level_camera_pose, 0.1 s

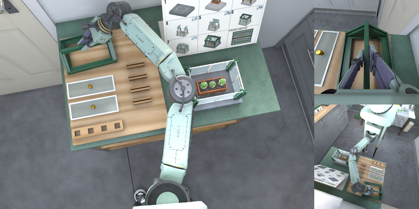R -298 957 468, -69 70 -20, -27 0 96, 12. Base. Camera 1035, 1 98 22, 100 -1 0
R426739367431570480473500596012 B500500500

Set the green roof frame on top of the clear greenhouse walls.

R426738367431570480473500596000
